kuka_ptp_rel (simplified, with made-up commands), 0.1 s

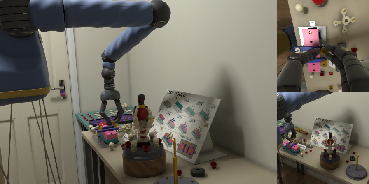R joints 92 5 -117 117 -66 -11 -156, 510 109 107, 2 0 -100, 100 -9 2, 13, tips 0 -19 176, 15 16 177, -15 17 178. Torso joints 839. Base. Camera 53 -1442 505, 37 92 -15, 92 -38 -5

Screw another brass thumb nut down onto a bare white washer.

PTP_REL {A1 -0.68, A2 0.13, A3 0.80, A4 -0.28, A5 -1.11, A6 -0.07, A7 9.42}
GRIP(0.1)
